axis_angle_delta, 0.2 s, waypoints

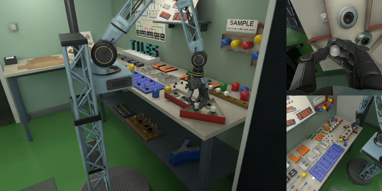R 520 -219 77, 0 0 -100, 99 -10 0, 26, tips 0 -23 176, 30 11 175, 0 26 179, -30 11 175. Camera -163 -1074 630, 34 84 -42, 92 -39 -4

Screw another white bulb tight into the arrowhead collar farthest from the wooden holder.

position: 0.2 0.0 0.2; rotation: 0.00 0.00 -1.00 28.5; gripper: 1.1; thumb: 0.0 1.7 -0.7; index: 0.0 0.0 0.0; middle: 0.0 -1.7 -0.5; ring: 0.0 0.0 0.0
